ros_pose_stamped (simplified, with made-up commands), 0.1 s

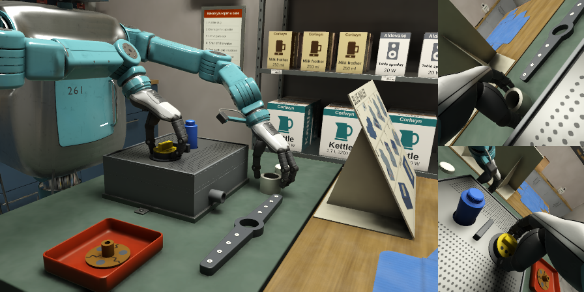R 455 -74 117, 1 1 -100, 100 1 1, 47, tips 14 14 124, 24 77 125, 6 76 125. L 647 100 35, 0 0 -100, -97 25 0, 65, tips 15 -7 124, 24 -87 125, 6 -87 125. Base. Camera 932 -725 348, -45 85 -26, 88 47 3
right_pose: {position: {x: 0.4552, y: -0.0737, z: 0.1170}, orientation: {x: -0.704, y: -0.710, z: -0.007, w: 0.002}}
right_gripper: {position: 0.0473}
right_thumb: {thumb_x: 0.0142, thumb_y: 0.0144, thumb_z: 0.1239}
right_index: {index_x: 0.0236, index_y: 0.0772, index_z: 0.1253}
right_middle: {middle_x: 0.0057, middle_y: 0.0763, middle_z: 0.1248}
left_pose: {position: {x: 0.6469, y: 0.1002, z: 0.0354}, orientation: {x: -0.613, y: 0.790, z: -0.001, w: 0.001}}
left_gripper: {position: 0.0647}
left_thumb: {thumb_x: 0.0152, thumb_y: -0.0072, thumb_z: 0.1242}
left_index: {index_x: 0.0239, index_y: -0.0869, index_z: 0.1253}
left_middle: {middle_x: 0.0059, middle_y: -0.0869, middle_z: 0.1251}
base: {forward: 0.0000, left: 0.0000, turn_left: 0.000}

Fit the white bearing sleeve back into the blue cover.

right_pose: {position: {x: 0.4537, y: -0.0750, z: 0.1050}, orientation: {x: -0.704, y: -0.710, z: -0.001, w: 0.002}}
right_gripper: {position: 0.0324}
right_thumb: {thumb_x: 0.0159, thumb_y: 0.0310, thumb_z: 0.1216}
right_index: {index_x: 0.0232, index_y: 0.0698, index_z: 0.1242}
right_middle: {middle_x: 0.0057, middle_y: 0.0690, middle_z: 0.1234}
left_pose: {position: {x: 0.6485, y: 0.0999, z: 0.0340}, orientation: {x: -0.613, y: 0.790, z: -0.001, w: 0.000}}
left_gripper: {position: 0.0621}
left_thumb: {thumb_x: 0.0153, thumb_y: -0.0101, thumb_z: 0.1242}
left_index: {index_x: 0.0239, index_y: -0.0846, index_z: 0.1253}
left_middle: {middle_x: 0.0064, middle_y: -0.0845, middle_z: 0.1251}
base: {forward: 0.0000, left: 0.0001, turn_left: 0.000}
